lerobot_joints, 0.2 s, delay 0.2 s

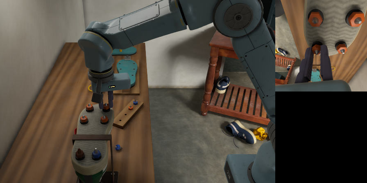R joints 8 28 0 86 -22 78 46, 588 -78 207, 0 0 -100, 97 23 0, 15. Torso joints 423. Camera 491 570 681, 0 -83 -55, -100 0 1
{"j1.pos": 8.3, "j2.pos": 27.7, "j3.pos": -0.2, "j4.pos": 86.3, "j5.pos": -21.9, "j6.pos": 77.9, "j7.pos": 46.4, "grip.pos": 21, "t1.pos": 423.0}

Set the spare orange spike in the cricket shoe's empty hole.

{"j1.pos": 1.7, "j2.pos": 27.9, "j3.pos": -11.0, "j4.pos": 86.7, "j5.pos": -16.6, "j6.pos": 77.5, "j7.pos": 93.7, "grip.pos": 0, "t1.pos": 422.7}
